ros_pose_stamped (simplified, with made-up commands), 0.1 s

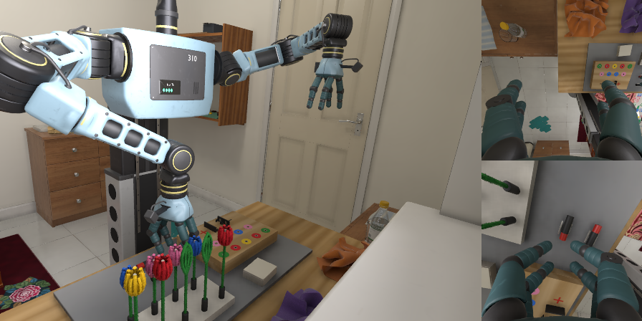R 326 -177 73, 0 -1 -100, -94 -33 0, 25, tips 19 -21 131, 19 20 131, -19 20 131, -19 -20 131. L 427 315 406, 0 0 -100, 0 -100 0, 112, tips 19 66 131, 19 -66 131, -19 -66 131, -19 66 131. Base. Camera 825 -554 465, -61 74 -27, 76 65 7
right_pose: {position: {x: 0.3259, y: -0.1765, z: 0.0728}, orientation: {x: 0.816, y: -0.578, z: 0.001, w: 0.003}}
right_gripper: {position: 0.0254}
right_thumb: {thumb_x: 0.0186, thumb_y: -0.0213, thumb_z: 0.1308}
right_index: {index_x: 0.0186, index_y: 0.0203, index_z: 0.1306}
right_middle: {middle_x: -0.0186, middle_y: 0.0205, middle_z: 0.1308}
right_ring: {ring_x: -0.0186, ring_y: -0.0204, ring_z: 0.1310}
left_pose: {position: {x: 0.4275, y: 0.3147, z: 0.4063}, orientation: {x: 1.000, y: 0.000, z: -0.001, w: 0.000}}
left_gripper: {position: 0.1117}
left_thumb: {thumb_x: 0.0186, thumb_y: 0.0661, thumb_z: 0.1310}
left_index: {index_x: 0.0186, index_y: -0.0661, index_z: 0.1310}
left_middle: {middle_x: -0.0186, middle_y: -0.0661, middle_z: 0.1310}
left_ring: {ring_x: -0.0186, ring_y: 0.0661, ring_z: 0.1310}
base: {forward: 0.0000, left: 0.0000, turn_left: 0.000}

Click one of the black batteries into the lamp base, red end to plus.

right_pose: {position: {x: 0.3278, y: -0.2008, z: 0.0674}, orientation: {x: 0.726, y: -0.688, z: -0.002, w: 0.000}}
right_gripper: {position: 0.0275}
right_thumb: {thumb_x: 0.0186, thumb_y: -0.0221, thumb_z: 0.1307}
right_index: {index_x: 0.0186, index_y: 0.0210, index_z: 0.1305}
right_middle: {middle_x: -0.0186, middle_y: 0.0219, middle_z: 0.1306}
right_ring: {ring_x: -0.0186, ring_y: -0.0212, ring_z: 0.1312}
left_pose: {position: {x: 0.4274, y: 0.3143, z: 0.4065}, orientation: {x: 1.000, y: 0.000, z: -0.001, w: -0.001}}
